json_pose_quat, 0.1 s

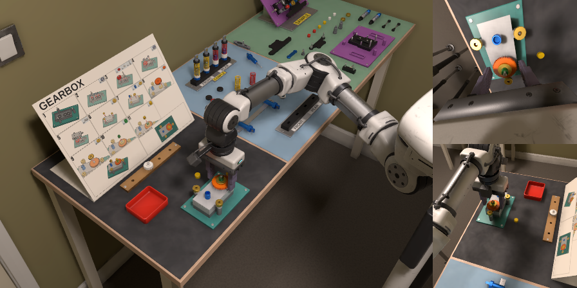R 575 319 64, 0 -1 -100, 98 21 0, 57. Camera -7 815 952, 55 -45 -70, -64 -77 0
{"arm": {"position": [0.575, 0.319, 0.064], "rotation": [0.002, 0.627, 0.779, -0.001], "gripper": 0.057}}

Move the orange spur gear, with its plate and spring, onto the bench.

{"arm": {"position": [0.575, 0.319, 0.062], "gripper": 0.030}}
